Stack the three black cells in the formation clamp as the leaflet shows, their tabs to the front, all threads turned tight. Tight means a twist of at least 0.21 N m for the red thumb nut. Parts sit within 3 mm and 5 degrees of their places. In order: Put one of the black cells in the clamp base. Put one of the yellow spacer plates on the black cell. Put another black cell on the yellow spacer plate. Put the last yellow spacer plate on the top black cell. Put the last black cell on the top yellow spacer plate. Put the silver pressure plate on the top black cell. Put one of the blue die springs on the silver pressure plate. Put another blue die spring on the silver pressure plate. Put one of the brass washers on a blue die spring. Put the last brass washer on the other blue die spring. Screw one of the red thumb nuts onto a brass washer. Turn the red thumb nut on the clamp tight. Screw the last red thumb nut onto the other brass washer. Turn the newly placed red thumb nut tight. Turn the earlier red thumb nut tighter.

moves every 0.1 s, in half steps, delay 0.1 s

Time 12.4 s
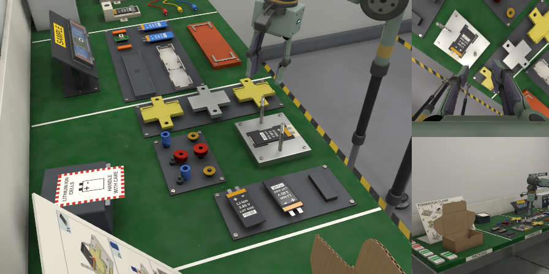C540 R531614439486599493413491548047e529571530

R494500568509430517500e536510575
R493500565510432519500e542506576
R494504563510432519500
R495524553510442515500
R496544539509458512500
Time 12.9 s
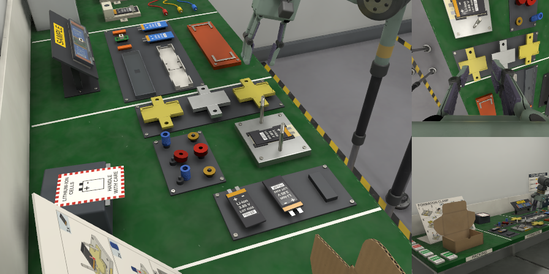C540 R529615457475596488405474486047e538578550

R499562522506476506500
R500570509
R500560500
R500538500
R500518500
